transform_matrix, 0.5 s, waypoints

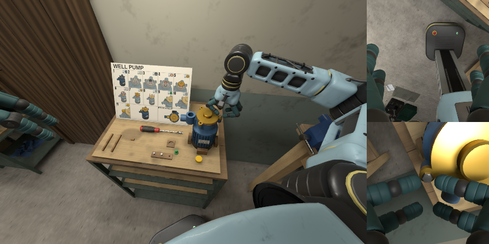R 406 -329 1006, 0 0 -100, 80 60 0, 12, tips 19 -14 109, 19 14 109, -19 13 109, -19 -14 109. L 362 196 1205, 0 0 -100, 0 -100 0, 112, tips 19 66 131, 19 -66 131, -19 -66 131, -19 66 131. Base. Head -24 49. Camera 124 -33 1392, 60 -27 -75, -41 -91 0
right matrix: -0.602 0.799 -0.001 0.406 0.799 0.602 0.002 -0.329 0.003 0.000 -1.000 1.006; gripper: 0.012; thumb: 0.019 -0.014 0.109; index: 0.019 0.014 0.109; middle: -0.019 0.013 0.109; ring: -0.019 -0.014 0.109
left matrix: 1.000 0.002 -0.002 0.362 0.002 -1.000 -0.001 0.196 -0.002 0.001 -1.000 1.205; gripper: 0.112; thumb: 0.019 0.066 0.131; index: 0.019 -0.066 0.131; middle: -0.019 -0.066 0.131; ring: -0.019 0.066 0.131
base: 0.000 0.000 0.000
head: -0.421 0.850

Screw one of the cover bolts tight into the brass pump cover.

right matrix: -0.890 0.455 -0.002 0.411 0.455 0.890 0.002 -0.322 0.002 0.001 -1.000 1.006; index: 0.019 0.015 0.109; middle: -0.019 0.013 0.108
